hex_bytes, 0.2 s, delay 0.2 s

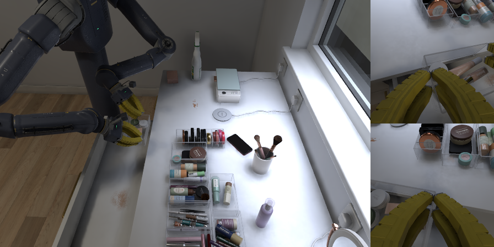R -203 827 761, 73 66 20, 10 18 -98, 0. L -219 825 914, 62 69 -37, -28 -25 -93, 1. Camera 1031, 0 69 72, 100 0 0

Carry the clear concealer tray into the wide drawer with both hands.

65B8CD88875381788AFF96CA8239517717C98B6FFF
